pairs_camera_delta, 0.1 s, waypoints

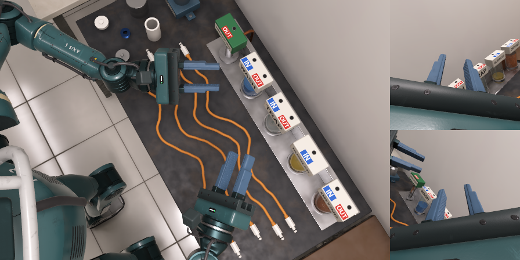R 86 57 811, 34 -93 16, 61 8 -79, 35. L 39 -111 892, 100 3 -8, 1 92 39, 35. Base. Camera 1140, 0 -23 -97

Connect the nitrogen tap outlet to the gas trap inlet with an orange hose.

R: position x=+9 y=+40 z=+96 rotation rx=-26.7 ry=-5.4 rz=+11.4 grip=-2 | L: position x=-23 y=-2 z=+92 rotation rx=+12.2 ry=-28.7 rz=+0.0 grip=-2 | base forward=+0 left=+0 turn_left=+0.0
